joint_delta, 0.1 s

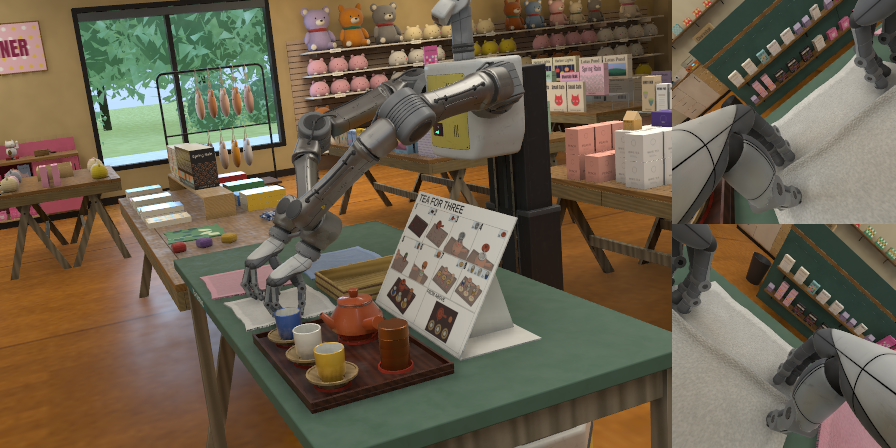R joints 79 14 -114 66 43 -44 102, 749 50 18, 2 0 -100, 100 7 1, 38, tips 13 18 135, 25 67 136, 6 77 135, -11 56 132. L joints 80 42 -115 64 -117 22 -112, 748 232 18, 2 0 -100, -100 7 -2, 33, tips 13 -18 135, 25 -66 136, 7 -69 136, -11 -55 132. Torso joints 790. Base. Camera 1190 1856 593, -34 -92 -21, -92 37 -11

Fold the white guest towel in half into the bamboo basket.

R497498499496499502500462t504537490i497481493m500491498r500510500 L497498499497502499499487t502486498i500507499m500503499r500495500 B500500500
